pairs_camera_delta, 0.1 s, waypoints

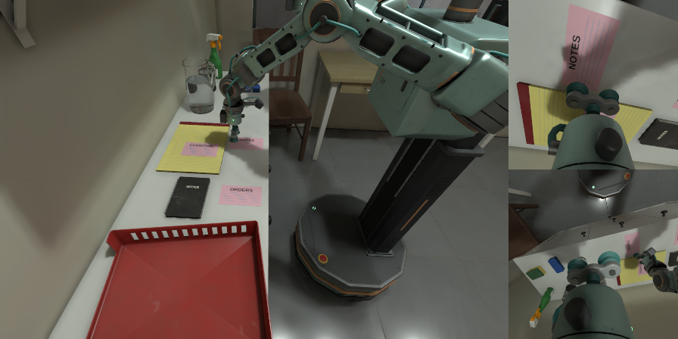R 144 -469 783, -3 72 69, -5 69 -72, 40. L -71 -122 841, -3 73 69, -5 69 -73, 40. Camera 545, 3 -72 -69

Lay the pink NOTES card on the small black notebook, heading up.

R: position x=+0 y=+0 z=+0 rotation rx=-0.1 ry=+0.1 rz=+0.0 | L: position x=+42 y=-11 z=+11 rotation rx=+0.5 ry=+0.1 rz=-0.1
